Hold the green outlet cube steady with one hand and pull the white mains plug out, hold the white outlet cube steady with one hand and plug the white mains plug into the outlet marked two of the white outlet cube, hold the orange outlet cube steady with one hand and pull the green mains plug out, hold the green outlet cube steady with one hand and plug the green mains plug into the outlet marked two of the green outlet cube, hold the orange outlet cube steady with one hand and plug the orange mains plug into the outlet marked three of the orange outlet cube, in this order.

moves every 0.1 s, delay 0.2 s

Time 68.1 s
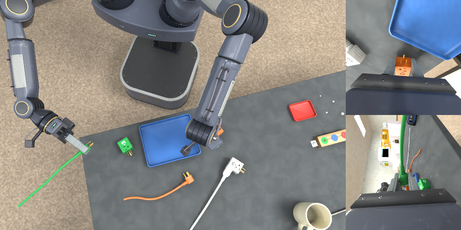C573 R431702280579518441479598502024e378666388 L536731299527595517443501582039e547638353

R500500501
hold
hold
hold
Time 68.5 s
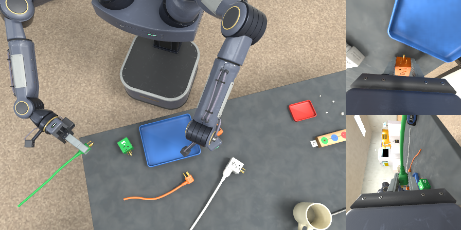C573 R431702280579518441479598501024e378666388 L536732299528594518443501582039e547639352

hold
hold
hold
L498492500
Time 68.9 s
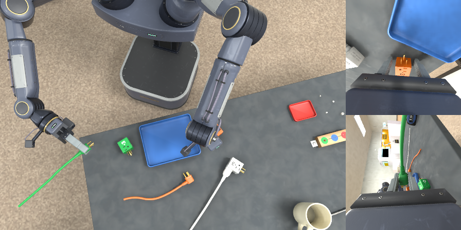C573 R431702280579518441479598501024e378666388 L536733299527595518443501582060e547639352

L495483499
L492469497
L488459496500500501505
L476460495498500503500
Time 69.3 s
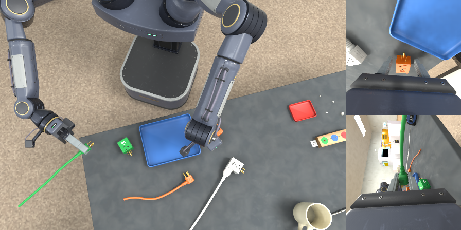C573 R431702280579518441479598501024e378666388 L535728298527595517443501582060e547638353

L461471496497500504500
L450484496497501505500
L446494497497501506500e482505492
L444499497496501506500e482508491
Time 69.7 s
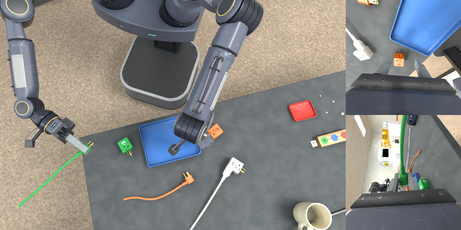C573 R431702280579518441479598501024e378666388 L523714296523596515443501582065e543632355

L446499497496501506500
L444499497496502506500
L443499496496502507500
L444499496496501507500
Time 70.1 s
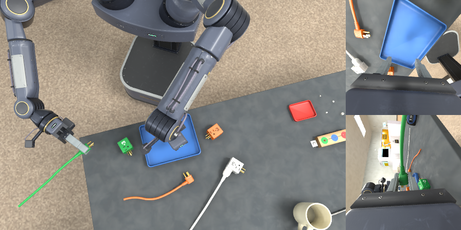C573 R431702280579518441479598502024e378666388 L503714295516598510444501583065e535634352

L445499497496501506500
L446500497496501506500
L450503497496501506500
L461508497496501505500
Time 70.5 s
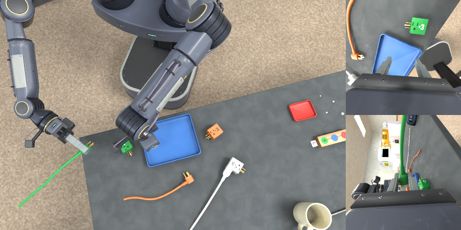C573 R431702280579518441479598501024e378666388 L476714293507600504446500584065e524637349

L470512499497501504500
L484512500
L494509500
L499505500
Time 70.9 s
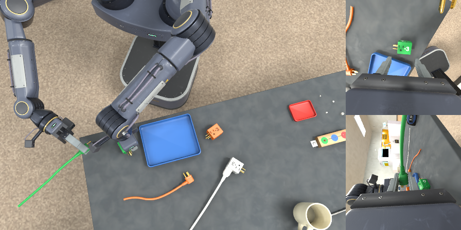C573 R431702280579517441479598501024e378666388 L461717292500600500447500585065e515641348

L500502501
hold
hold
hold
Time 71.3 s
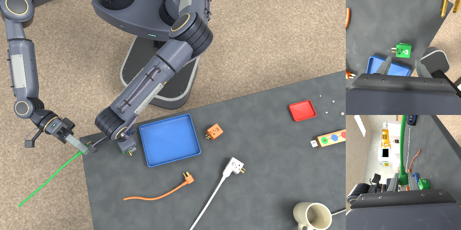C573 R431702280579517441479598501024e378666388 L460720292500600500447500585065e513643347

hold
hold
R502499501 L502499501
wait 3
L500506501e501508496
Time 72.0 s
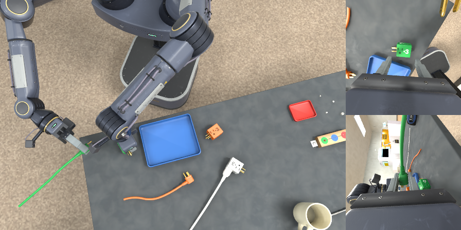C573 R431702280579518441479598501024e378666388 L461720292500600500447500585065e514642347

L501513500
L502520500
L501522500500501500500
L500521501
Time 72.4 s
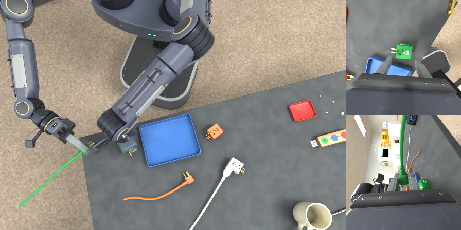C573 R431702280579517441479598501024e378666388 L461723291500600500447500585065e514644346

L500517501
L501512501
L501507501
hold
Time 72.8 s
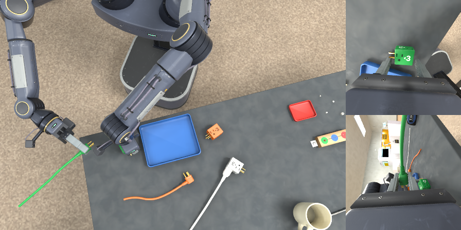C573 R431702280579518441479598501024e378666388 L461732291500600500448500585065e514648345

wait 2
L500499501500500500460
L500499501500500500460
L500499501500500500460
hold
L501499501500500500460
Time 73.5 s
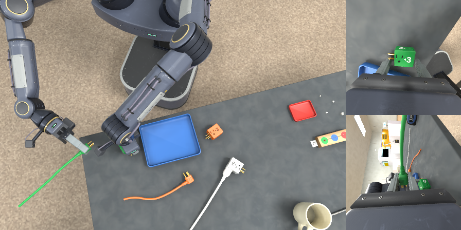C573 R431702280579517441479598501024e378666388 L461733291500600500448500585065e513649344

L501500501500500500460
L501500501500500500490
L500500501500500500490
L500499501500500500490
